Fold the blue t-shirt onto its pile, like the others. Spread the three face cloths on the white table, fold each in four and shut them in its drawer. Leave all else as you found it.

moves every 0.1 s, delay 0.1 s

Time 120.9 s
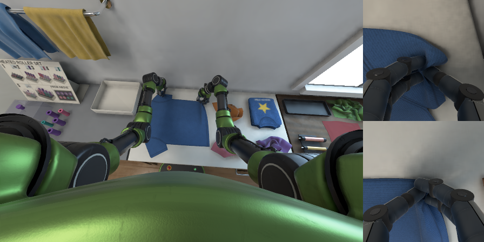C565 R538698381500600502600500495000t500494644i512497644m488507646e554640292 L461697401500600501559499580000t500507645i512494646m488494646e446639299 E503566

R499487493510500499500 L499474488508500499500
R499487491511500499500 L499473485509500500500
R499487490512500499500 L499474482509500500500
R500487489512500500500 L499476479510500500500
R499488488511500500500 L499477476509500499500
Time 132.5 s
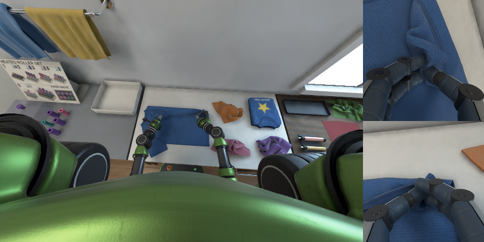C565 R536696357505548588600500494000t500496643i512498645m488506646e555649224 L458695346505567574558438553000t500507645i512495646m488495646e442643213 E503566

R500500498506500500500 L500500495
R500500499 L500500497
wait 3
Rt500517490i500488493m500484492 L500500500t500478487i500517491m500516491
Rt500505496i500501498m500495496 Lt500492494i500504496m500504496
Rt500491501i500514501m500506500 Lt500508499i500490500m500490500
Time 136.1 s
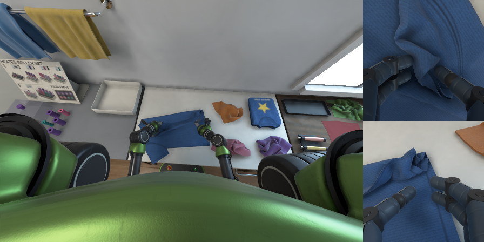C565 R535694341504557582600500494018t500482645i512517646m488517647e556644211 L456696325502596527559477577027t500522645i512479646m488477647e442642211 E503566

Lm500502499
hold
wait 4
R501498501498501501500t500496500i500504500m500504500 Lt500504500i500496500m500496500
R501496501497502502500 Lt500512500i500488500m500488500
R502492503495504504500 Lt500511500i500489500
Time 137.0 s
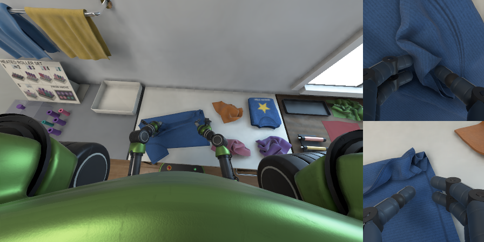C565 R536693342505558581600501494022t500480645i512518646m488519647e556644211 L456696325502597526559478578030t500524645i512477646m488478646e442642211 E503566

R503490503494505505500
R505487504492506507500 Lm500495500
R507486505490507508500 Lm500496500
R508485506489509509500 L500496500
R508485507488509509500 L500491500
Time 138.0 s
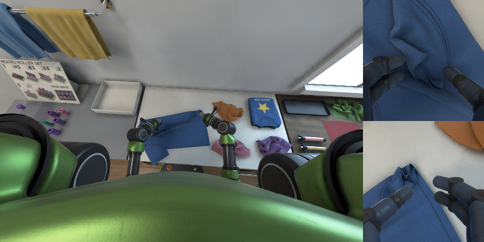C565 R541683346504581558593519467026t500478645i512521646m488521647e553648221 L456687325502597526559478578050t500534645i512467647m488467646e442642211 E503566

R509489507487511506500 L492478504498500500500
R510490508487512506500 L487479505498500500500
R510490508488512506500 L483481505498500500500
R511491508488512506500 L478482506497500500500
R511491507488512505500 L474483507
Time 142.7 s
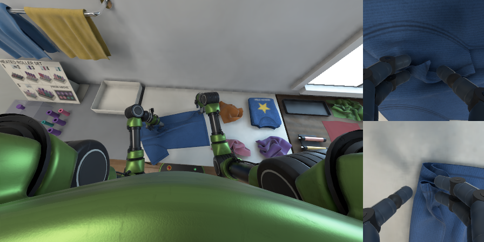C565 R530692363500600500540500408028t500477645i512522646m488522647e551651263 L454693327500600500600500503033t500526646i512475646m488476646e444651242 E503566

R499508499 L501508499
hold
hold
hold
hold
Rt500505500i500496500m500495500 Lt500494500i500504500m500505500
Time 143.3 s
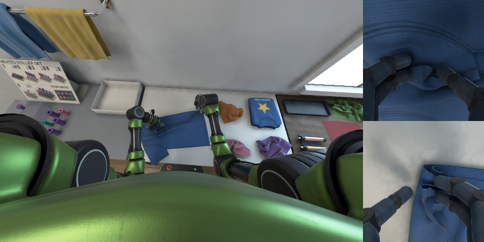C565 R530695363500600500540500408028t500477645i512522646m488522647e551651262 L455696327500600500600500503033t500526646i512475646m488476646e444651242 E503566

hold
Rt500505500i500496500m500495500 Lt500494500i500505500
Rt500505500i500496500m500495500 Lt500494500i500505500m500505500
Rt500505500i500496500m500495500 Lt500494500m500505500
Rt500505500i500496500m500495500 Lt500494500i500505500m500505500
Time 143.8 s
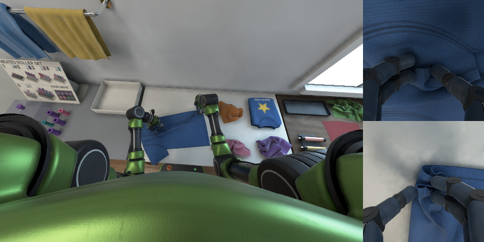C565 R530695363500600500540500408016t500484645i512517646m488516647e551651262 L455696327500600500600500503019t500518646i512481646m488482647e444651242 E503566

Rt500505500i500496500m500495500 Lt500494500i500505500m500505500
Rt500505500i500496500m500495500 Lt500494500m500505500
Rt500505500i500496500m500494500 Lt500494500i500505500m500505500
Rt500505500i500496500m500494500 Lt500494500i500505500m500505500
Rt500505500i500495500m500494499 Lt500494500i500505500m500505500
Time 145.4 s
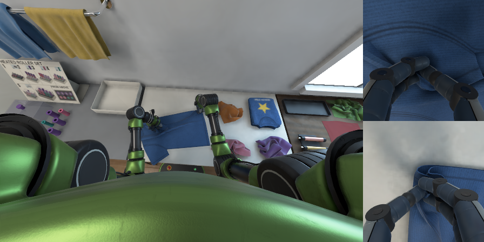C565 R530695363500600500540500408000t500495646i512502645m488506648e551651262 L455696328500600500600500503000t500503646i512499645m488491648e444651242 E503566

hold
Ri500485491
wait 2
R501499499 L500497499501500499500
R501498499 L500493499
R501496500 L499489499502500500500
R501495500 L499486500503500500500
R502493500 L499483500504500500500
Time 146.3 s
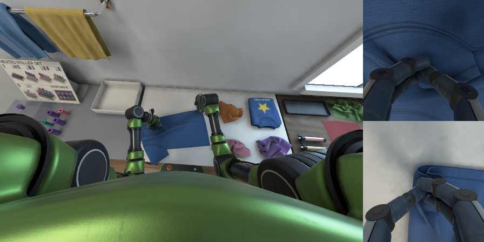C565 R530694363500600500540500408000t500495646i512501645m488506648e551651262 L454694328500600502600500503000t500503646i512499645m488491648e445651242 E503566

R502493500 L498481501505500500500
R503492500 L498478503506500500500
R503492501 L498476505506500500500
R504491501501499500500 L497475507507500499500
R504491502501498500500 L496475509507500499500
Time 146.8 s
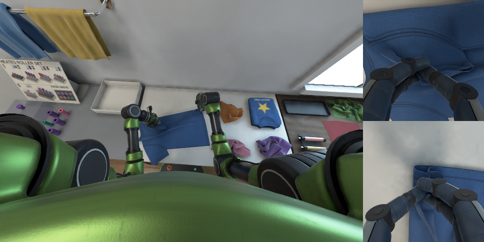C565 R531691363500600500540500408000t500495646i512501645m488506648e551650263 L454684330501600510600499503000t500503646i512499645m488491648e445651240 E503566

R506491503502497500500 L496475512507500500500
R507492504503496500500 L496474516507500500500
R507492505503495500500 L496475521507500500500
R508492505503495500500 L496475525507500499500
R508493506503495499500 L496478527506500500500
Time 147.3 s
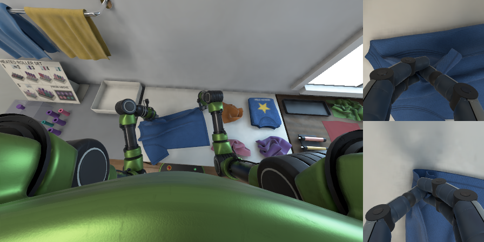C565 R534688365500600503546503411000t500495646i512501645m488506648e552650264 L452673337501598521600498503000t500503646i512499645m488491648e445652245 E503566

R508494506504495499500 L496482529506500500500
R507495507504495499500 L498487530506500500500
R508497507503495500500 L500491530507500499500
R507499508503495500500 L501498530507500499500
R507500508503495499500 L502503531507500500500
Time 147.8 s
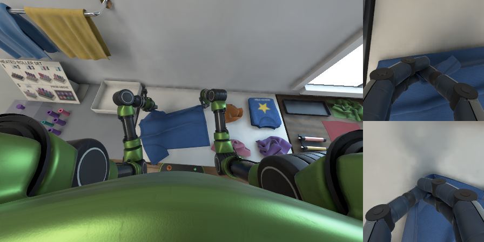C565 R538686369501600509552507415000t500495646i512501645m488506648e552650265 L451666351502595530600497503000t500503646i512499645m488491648e443652256 E503566

R506501509503495499500 L503509533507500500500
R506502510502495499500 L503513534508500500500
R506503511502495500500 L503516536508500500500
R506504512502495499500 L503518537508500500500
R505504511503495499500 L504519537507500499500
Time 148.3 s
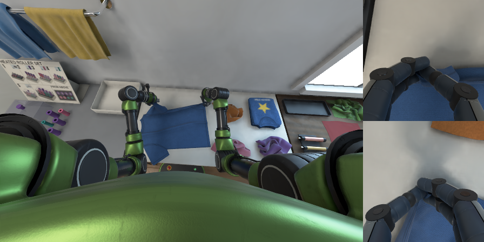C565 R540687374501599512559509420000t500495646i512501645m488505648e553650268 L452672367502591540600497502000t500503646i512499645m488491648e442651263 E503566

R505504511503496499500 L504520536507500499500
R505504511503496500500 L504520535507500499500
R506504510503495500500 L504519533508500500500
R505504508502495499500 L504517531507500500500
R505504507502496499500 L504515529507500500500
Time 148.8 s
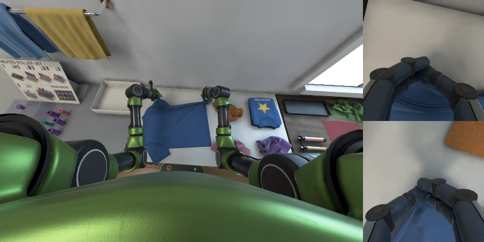C565 R543689379501599516565512425000t500495646i512501645m488505648e554649271 L454681384503587550600496502000t500503646i512499645m488491648e442650271 E503566

R505503507502497499500 L504513528506500500500
R506503507502497500500 L504512527505500500500
R506503506501497500500 L504511526505500499500
R505504506501497500500 L504511525505500499500
R504504505501498499500 L505510524504500500500
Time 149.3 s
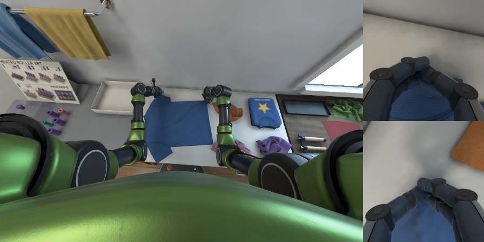C565 R545691383501598519569513429000t500495645i512501645m488505648e554648273 L455687397504582557600495501000t500502646i512499645m488491648e442648279 E503566

R504504505501498499500 L505509522504500500500
R504503504501498499500 L505508519504500500500
R504503503501498500500 L504507517504500500500
R504502502501498500500 L504506514503500500500
R504502502 L503505512503500500500
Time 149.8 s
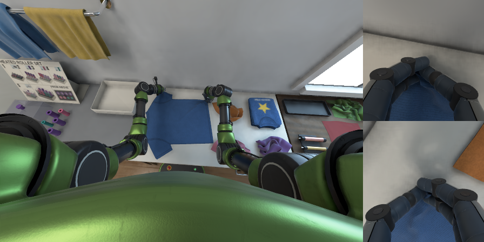C565 R547693385501598520571513431000t500495645i512501645m488505648e555647275 L457691407503579561600495501000t500502646i512499645m488491648e442646286 E503566

R503502501501499499500 L503504510
R502501501501499499500 L502503508502500499500
R501501500 L502502506
R501500500500499500500 L501501504502500500500
hold
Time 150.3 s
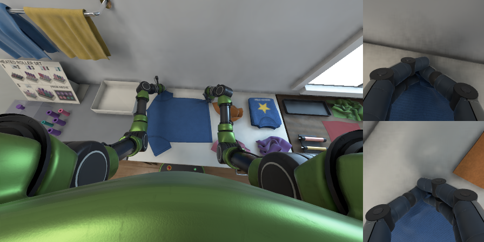C565 R548694386502598521573513433000t500495645i512501645m488505648e555647276 L459693412504577564600494501000t500502646i512499645m488491648e442644290 E503566

hold
R500500499
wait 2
R500498499501499500500 L500496499
R500497498502499500500 L500493499
R500496498503498499500 L500488498501500500500
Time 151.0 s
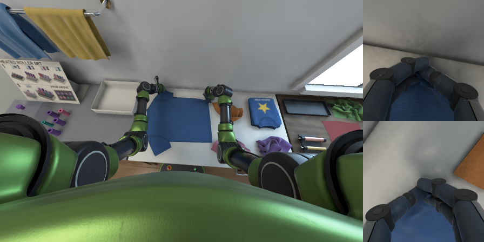C565 R548694386501598521573513433000t500495645i512501645m488505648e555647276 L459693412504576564600494501000t500502646i512499645m488491648e442644290 E503566

R500495498504497499500 L500485497502500500500
R500494498505497499500 L500481495503500500500
R500493497506496499500 L500478494503500500500
R500492495507495498500 L500474490504500499500
R500492494508495498500 L500472486504500499500
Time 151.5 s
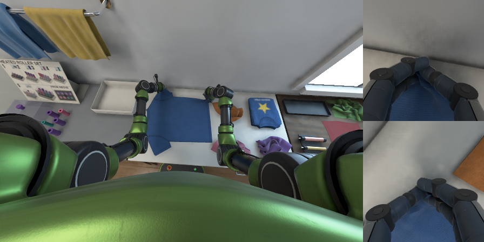C565 R548692385501596527576517437000t500495645i512501645m488505648e555648273 L459686411504575567600494501000t500502646i512499645m488491648e442645287 E503566

R500491492509495498500 L500471481505500500500
R500491490509494497500 L499471477505500500500
R500491489509494497500 L499472473505500500500
R500493488509494497500 L500474469504500500500
R500494486509494497500 L500478466504500500500
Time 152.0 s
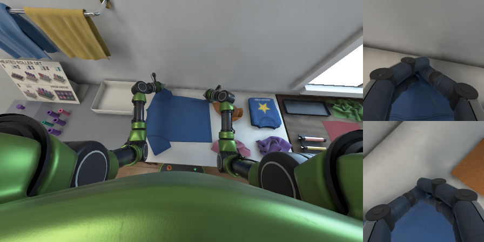C565 R548688382502592540582521447000t500495645i512500645m488505648e555650265 L458673403504570572600494500000t500502646i512499645m488491648e442649277 E503566

R500495486510494496500 L500481463505500499500
R500496485510494496500 L499485461505500499500
R500497484509494496500 L500488459505500500500
R500498483509494496500 L500492458505500500500
R500499483509495496500 L500495456505500500500
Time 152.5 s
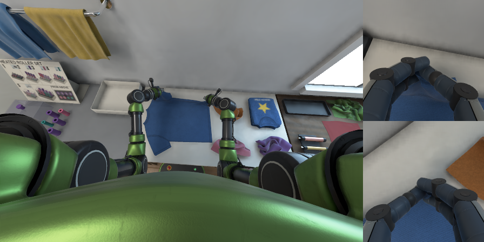C565 R548686377503585553588523458000t500495645i512500645m488505648e554652254 L458665386504564576600493500000t500502646i512499645m488491648e443652260 E503566

R500500483509495496500 L499499456505500500500
R500501483509495495500 L499503456505500500500
R500502484510495495500 L499508457505500499500
R499504484510495495500 L500511457505500499500
R500505485509495495500 L500515459505500500500
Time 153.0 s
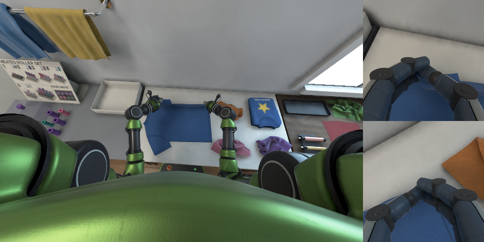C565 R548686370504576565592522469000t500495645i512500645m488505648e553652242 L458665367505558581600493499000t500502646i512499645m488491648e445651237 E503566

R500506485509495495500 L500517461505500500500
R500507486509495495500 L499521464505500500500
R499508487509496495500 L499524466504500500500
R500508489509496494500 L500527469504500500500
R500509490509496494500 L500529473505500499500
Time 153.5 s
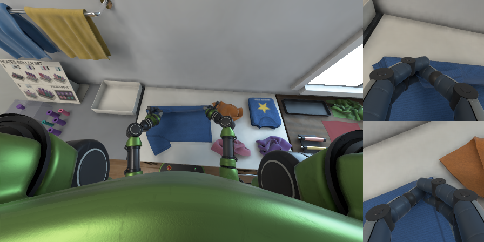C565 R548689364504565576596518479000t500495645i512500645m488505648e552651233 L458674350505552585600493499000t500502646i512499645m488491648e448645217 E503566

R500509491509496494500 L499529478505500499500
R500510493508497495500 L499521486
R500506496506498497500
L500503498
hold
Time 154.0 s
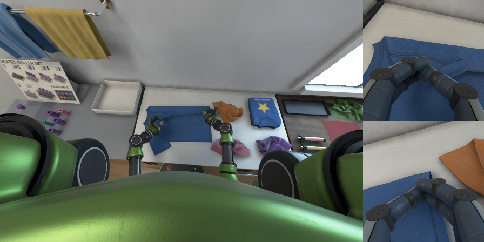C565 R548693361505555584598512486000t500495645i512500644m488505648e551650228 L458684342505547588600492498000t500502646i512499645m488491648e450641210 E503566

hold
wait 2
R500500499 L500499499498500500500
R500501499500499499500 L500500499496499499500
R500502498501499498500 L500501498493499499500
R500503498 L500503497491498498500
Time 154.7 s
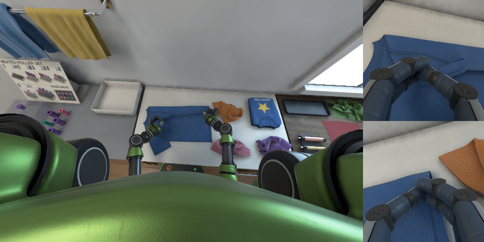C565 R548693361505554584598512487000t500495645i512500644m488505648e551650227 L458684341505549587600492499000t500502646i512499645m488491648e450641210 E503566

R499503498502499499500 L500505495490498498500
R499503498502499499500 L500507494489498498500
R500503498502499498500 L499509493489498498500
R500503498501499498500 L499510493489497497500
R500503498501499498500 L499514492491496496500
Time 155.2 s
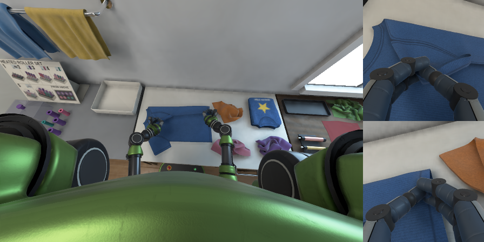C565 R548694360505552586599510488000t500495645i512500644m488505648e551650227 L458687339505562578599489503000t500502646i512499645m488491648e449641210 E503566

R500503498501499498500 L500517491492495495500
R500503498 L500518491494495495500
L499515493496496496500
R500501499501500500500 L499510496
hold
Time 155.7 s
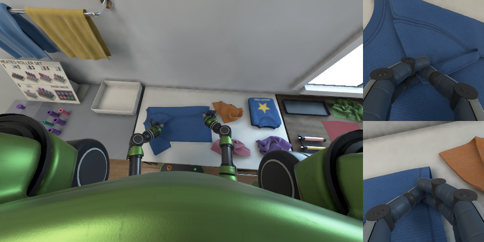C565 R548696359505550586599508490000t500495645i512500644m488505648e551649226 L457695336504570571598483512000t500502646i512499645m488491648e449641210 E503566

hold
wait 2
Rt500524485i500486492m500478488 Lt500476484i500515491m500524488
Rt500513491i500496496m500488492 Lt500487490i500506495m500514492
Rt500495498i500511501m500505498 Lt500507498i500490500m500498497
Rt500484500i500515501m500516499 Lt500514500i500486501m500488499
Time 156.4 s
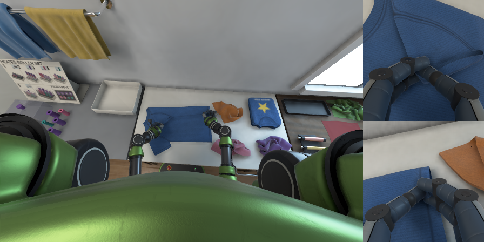C565 R548696359505550587599508490000t500495644i512502644m488506647e551649226 L457696335504571571598482512000t500503645i512498645m488491647e449641210 E503566

Rt500480501i500518502m500517500 Lt500519501i500481502m500486500
Rt500484502i500516502m500515501 Lt500519502m500487501
Rt500494501i500509502m500506501 Lt500509501i500491501m500494500
Ri500504501 Lm500496500
Rm500499500
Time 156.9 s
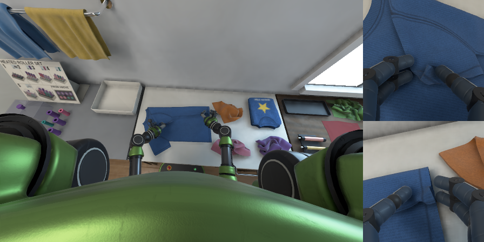C565 R548696359505550587599508490029t500476646i512522647m488523647e551649226 L457696335504571571598482512029t500524646i512478646m488478646e449641210 E503566

Lt500499500
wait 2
R500498499499500500500t500501500i500499500m500499500 L500497499499500500500t500499500
R500496499498500499500t500505499i500496499m500496499 L500495500498500500500t500496499i500503499m500501500
R499493498496499499500t500502500i500498500m500498500 L500491500496501501500t500492497i500506498m500504499
R499491496495499500500t500504499i500496499m500496499 L500488500494501501500t500491497i500507498m500507499
R499489493493499500500t500499500i500500501m500500501 L500485499492502501500t500502501i500499501m500501501
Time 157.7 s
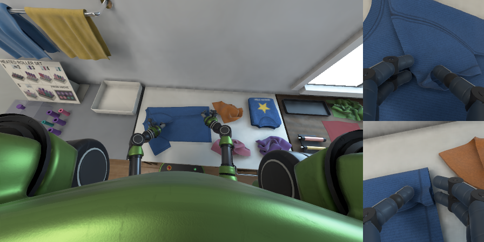C565 R548695359505552585599507490024t500479645i512520646m488520646e551649226 L457694335504572569598483512023t500520645i512480646m488478646e449642210 E503566

R500488490491499500500i500501500m500501500 L500484498490502502500
R499486487488498499500i500501500m500501500 L500485496488503503500t500506502
R499486483484497498500 L500486493487505504500
R499488482484496497500 L500489489487506504500i500499500
R500493487489497498500 L500493491
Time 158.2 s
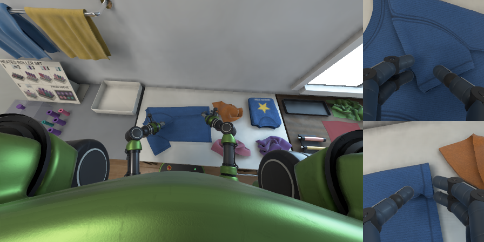C565 R547690354503565576600505492024t500479645i512520646m488520646e550649225 L457688334504582556599488510024t500521645i512480647m488480647e448644215 E503566

hold
hold
hold
R500498498499500500500 L500498497499501500500
R500496495497499499500 L500497494498501501500
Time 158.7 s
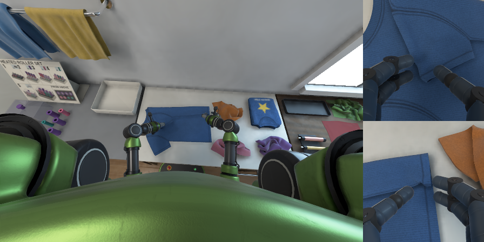C565 R547688351502572570600502494024t500479645i512520646m488520646e550649226 L457686331504586550599491508025t500522646i512479647m488480647e448644217 E503566

R499494492494498499500 L500495491496502502500
R499492489492497499500 L500494487494504502500
R498491486490497498500 L500493483492505502500
R499491483488497498500 L499493480490505503500
R498492480486496498500 L500495478489506503500
